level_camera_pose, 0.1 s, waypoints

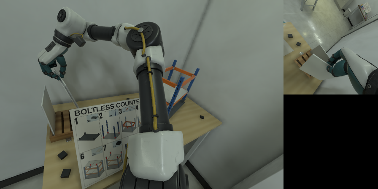R -310 260 455, 2 97 24, -69 18 -70, 0, tips 15 38 124, 23 53 125, 6 54 126, -10 41 61, -20 36 57. Base. Head -76 29. Camera 555, 10 53 84, 98 -20 0
R422565364502597524431518430000t500500500i500500500m500500500r500500500l500500500 B500500500 E500500

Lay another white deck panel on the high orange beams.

R426560367498594534449528419000t501513495i499495498m500493496l501500500 E503502
